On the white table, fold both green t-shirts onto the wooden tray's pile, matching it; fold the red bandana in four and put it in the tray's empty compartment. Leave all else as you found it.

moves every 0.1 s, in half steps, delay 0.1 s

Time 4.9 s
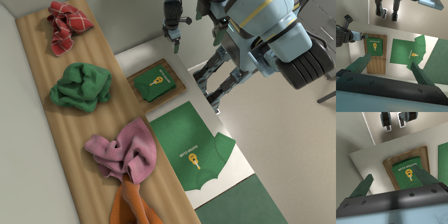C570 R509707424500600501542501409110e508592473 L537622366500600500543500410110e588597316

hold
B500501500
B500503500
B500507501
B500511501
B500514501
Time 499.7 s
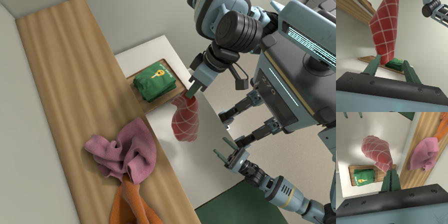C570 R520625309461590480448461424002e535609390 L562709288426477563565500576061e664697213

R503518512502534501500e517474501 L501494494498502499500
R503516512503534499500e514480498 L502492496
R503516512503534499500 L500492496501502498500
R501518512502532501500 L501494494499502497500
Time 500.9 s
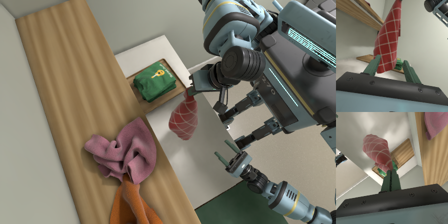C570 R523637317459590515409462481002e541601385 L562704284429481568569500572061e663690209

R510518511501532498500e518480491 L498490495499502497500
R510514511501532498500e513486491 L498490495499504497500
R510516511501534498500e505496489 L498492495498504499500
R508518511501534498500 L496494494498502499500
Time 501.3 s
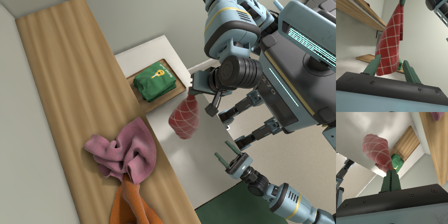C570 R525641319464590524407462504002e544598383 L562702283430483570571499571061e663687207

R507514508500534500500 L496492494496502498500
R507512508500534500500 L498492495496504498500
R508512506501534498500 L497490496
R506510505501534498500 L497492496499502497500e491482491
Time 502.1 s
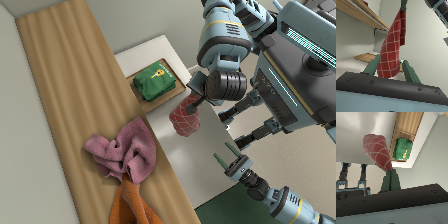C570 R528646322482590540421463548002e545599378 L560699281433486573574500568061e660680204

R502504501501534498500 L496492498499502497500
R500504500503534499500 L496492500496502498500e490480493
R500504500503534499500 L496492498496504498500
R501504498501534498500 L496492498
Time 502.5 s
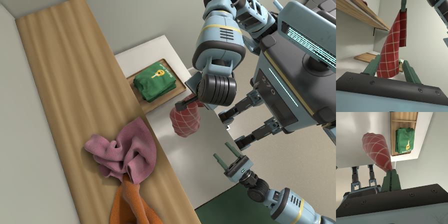C570 R528646322493590544435463566002e546599374 L559697280434488574575500566061e659678203

R501502498501534498500 L496494498499502497500
R501502498501534498500 L496494500498504499500
R501504498501534498500 L496492498498504499500
R499504497501534498500e500504491 L495492497e489482495
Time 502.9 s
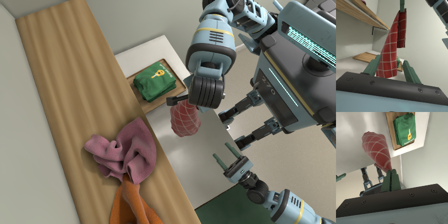C570 R528647322506589544454463581002e545601372 L559695280436490576577500564061e657675203

R499502497501532498500 L496494498498502499500e489480495
R499500497501532498500 L496494498498504499500e491482496
R501502498502534496500e501502494 L496494498e491484496
R499502497502534496500 L496494498498502499500
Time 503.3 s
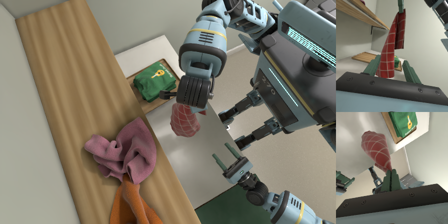C570 R528648321518589542474463589002e545602371 L558694279437491578578500563061e655671202

R499500497501534498500 L496494498497502496500
R502498496499534497500 L496494498497504496500
R502500496499534497500 L497496501
R499500497497534496500 L497494501498502499500
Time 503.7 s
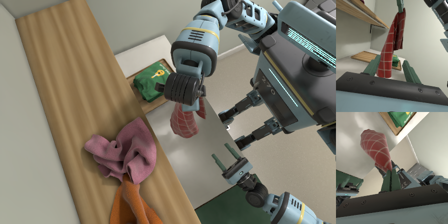C570 R528648321528588537494463593002e544602371 L557693279439493579579499561061e653668201

R499500497497534496500 L496494498498502499500e490482498
R499500497497534496500 L496494498498504499500e488476497
R499500497497534496500 L496494500498504499500e487482499
R499500497497534496500 L497496501498504499500e489486499
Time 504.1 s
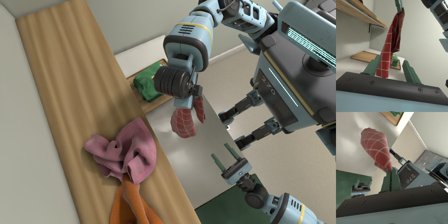C570 R528648320540588526519465592002e543603373 L556691279441495580580500559061e652665201

R499500497497534496500 L497498501498502499500e492486498
R499500497497534496500 L496496500498502499500e492484498
R497500496497534496500e488502530 L497496501496504498500e488484497
R497498496497534496500 L497496501
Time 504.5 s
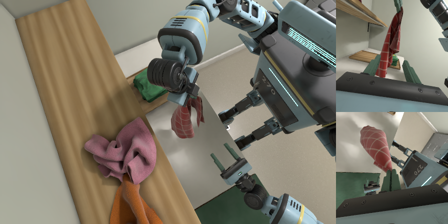C570 R528648320547587513541466584002e541603378 L556691279442496581582500558061e650662201

R496500498497534496500 L497496501499502497500
R496498498495534497500e491500538 L497496501499502497500
R496498498495532497500e488506541 L497496501498504499500e489484499
R496498498497532496500 L496496500498504499500e487480500
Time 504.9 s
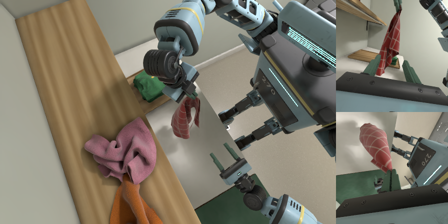C570 R527648319550587500558467574002e540603385 L555690279443498582582499557061e648660200

R496500498497532496500e492506536 L496496500e489482499
R496500498497526496500 L497498501498502499500e494488499
R497500501498518499500e491510524 L499498502498502499500
R500496500500510500500
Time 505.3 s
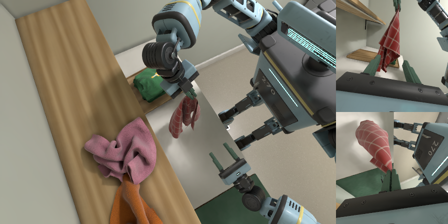C570 R526648319550585486573467559002e538604392 L554689279445500584584500555061e646657200

R500500500500504500500
hold
hold
R500500500
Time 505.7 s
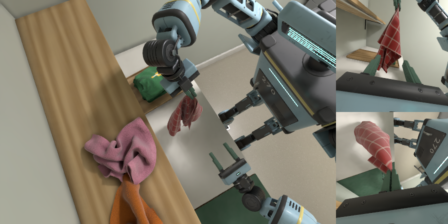C570 R526648319549585484575467557002e537605394 L554689279446500584584500554061e646656201

hold
hold
hold
hold
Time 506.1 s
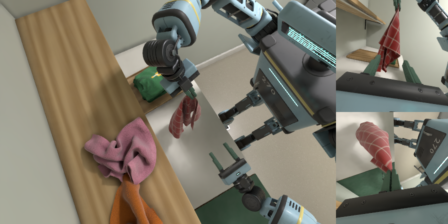C570 R526648319549585484575467557002e537605394 L554689279446500584584500554061e646656201

hold
hold
hold
hold
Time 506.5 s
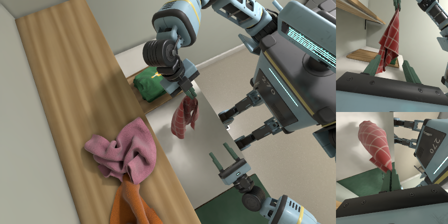C570 R526648319550585484575467557002e537605394 L554689279446500584584500554061e646656201

hold
hold
hold
hold
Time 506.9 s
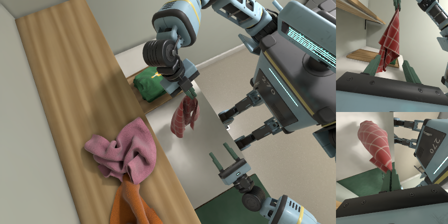C570 R526648319550585484575467557002e537605394 L554689279446500584584500554061e646656201

hold
hold
hold
hold
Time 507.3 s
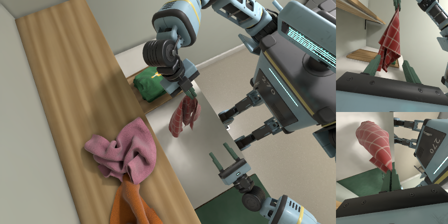C570 R526648319550585484575467557002e537605394 L554689279446500584584500554061e646656201

hold
hold
hold
hold
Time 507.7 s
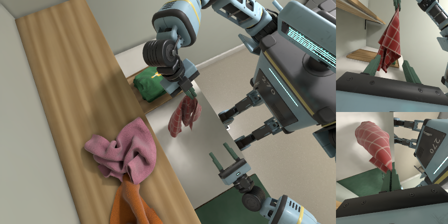C570 R526648319550585484575467557002e537605394 L554689279446500584584500554061e646656201

hold
hold
hold
hold
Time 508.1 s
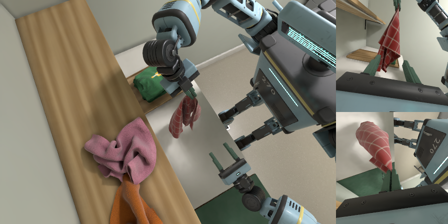C570 R526648319550585484575467557002e537605394 L554689279446500584584500554061e646656201

hold
hold
hold
hold
